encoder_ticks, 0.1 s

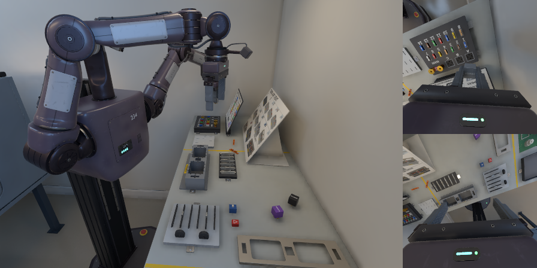R joints 166 -13 -139 70 -21 91 -159, 436 81 355, 0 0 -100, 0 -100 0, 110. L joints -16 144 -76 73 20 68 -67, 224 750 162, -1 0 -100, 13 99 0, 26. Torso joints 622. Base. Camera 626 -514 536, -34 84 -43, 93 37 -2
3936,1899,468,2845,1804,3082,243,110,1861,3690,1189,2874,2279,2819,1289,26,622,0,0,2048

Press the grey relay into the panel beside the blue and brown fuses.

3937,1899,469,2846,1804,3082,243,110,1847,3662,1226,2914,2203,2752,1402,0,622,0,0,2048
